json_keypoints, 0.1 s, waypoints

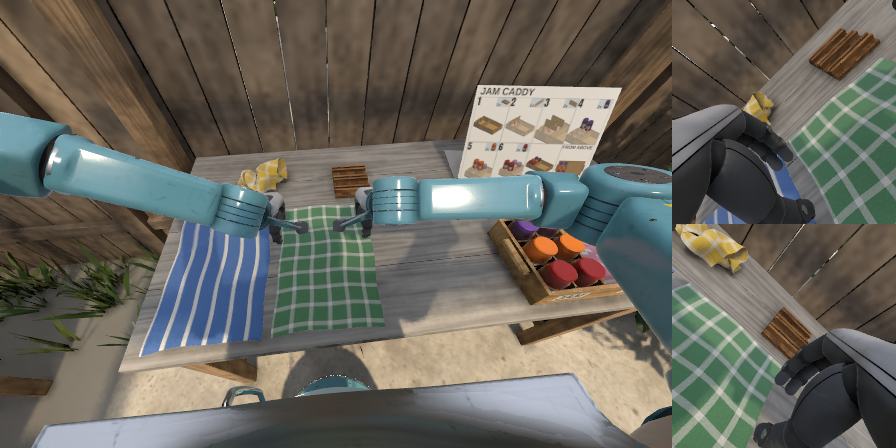R 474 -100 930, 1 0 -100, 100 0 1, 44, tips 15 18 124, 21 77 125, 4 76 125. L 474 99 932, 1 0 -100, -100 -1 -1, 44, tips 15 -17 124, 21 -76 125, 4 -76 125. Base. Camera 129 -6 1395, 60 -5 -80, -8 -100 0
{"right": {"points": [472.5, -99.6, 1050.3, 442.4, -99.7, 929.9, 506.0, -99.8, 930.8], "thumb": [15.0, 17.8, 124.0], "index": [21.1, 76.5, 125.4], "middle": [4.3, 76.2, 125.5]}, "left": {"points": [472.0, 99.9, 1051.6, 441.7, 99.3, 931.1, 505.6, 99.6, 932.0], "thumb": [15.3, -17.3, 124.3], "index": [21.0, -76.1, 125.5], "middle": [4.3, -76.3, 125.3]}, "base": [0.0, 0.0, 0.000]}

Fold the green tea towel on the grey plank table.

{"right": {"points": [467.0, -106.8, 976.4, 437.1, -107.0, 855.9, 500.9, -106.8, 857.0], "thumb": [15.0, 17.6, 124.0], "index": [21.1, 76.6, 125.3], "middle": [4.4, 76.3, 125.4]}, "left": {"points": [465.9, 91.7, 977.4, 435.7, 91.3, 856.9, 499.8, 90.9, 857.9], "thumb": [15.4, -17.1, 124.3], "index": [21.0, -76.2, 125.5], "middle": [4.3, -76.4, 125.2]}, "base": [0.0, 0.4, 0.000]}
